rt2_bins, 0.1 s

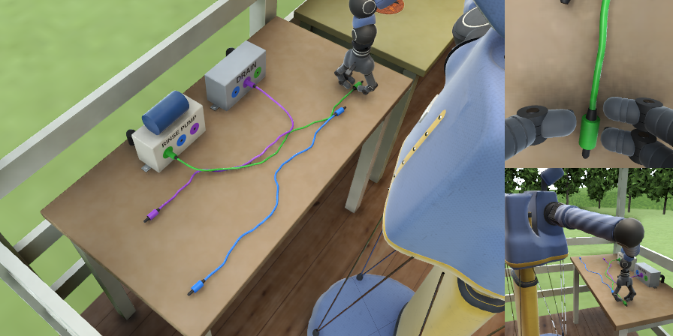R 372 -563 18, -3 -8 -100, 95 -31 -1, 22, tips 0 -23 158, 15 22 160, -15 22 160. Base. Camera 240 773 1274, 22 -55 -81, -93 -37 0

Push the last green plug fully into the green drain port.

0 128 128 124 128 128 128 229 128 129 128 128 126 128 128 126 128 128 128 128
